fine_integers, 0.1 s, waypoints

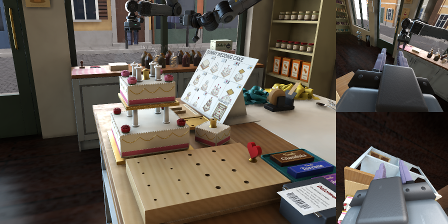R 249 -298 1034, -1 1 -100, -100 -9 0, 40. L 309 73 1171, 12 -99 4, -99 -12 -2, 33. Base. Camera 1425 1051 1182, -70 -64 -32, -67 74 0
24908,-29827,103362,-23216,21133,148,3968,30922,7346,117140,12620,-11358,13298,3313,0,0,0

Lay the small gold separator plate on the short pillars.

24945,-29812,103287,-23238,21139,-64,3968,30960,7374,117156,12631,-11373,13284,3313,-3298,7811,-1889
